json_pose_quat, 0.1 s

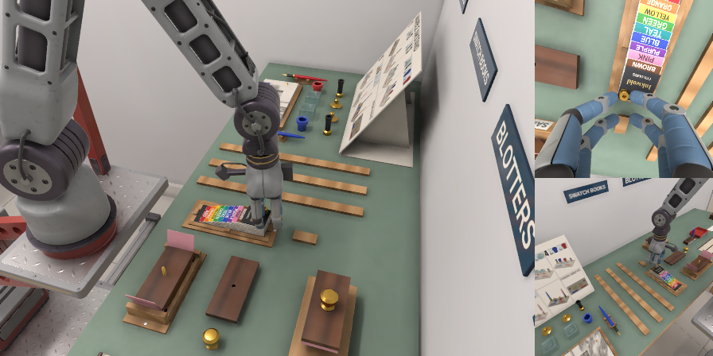R 683 114 909, 7 3 -100, -27 96 0, 15, tips 18 -15 146, 18 16 146, -18 15 146, -18 -15 146. Base. Camera 845 -433 1498, -22 73 -65, 96 29 0
{"arm": {"position": [0.683, 0.114, 0.909], "rotation": [0.038, -0.135, 0.990, 0.008], "gripper": 0.015, "thumb": [0.018, -0.015, 0.146], "index": [0.018, 0.016, 0.146], "middle": [-0.018, 0.015, 0.146], "ring": [-0.018, -0.015, 0.146]}, "base": [0.000, 0.000, 0.000]}

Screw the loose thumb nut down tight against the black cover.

{"arm": {"position": [0.680, 0.120, 0.906], "rotation": [0.036, -0.298, 0.954, 0.009], "thumb": [0.018, -0.014, 0.146], "index": [0.018, 0.015, 0.147]}}
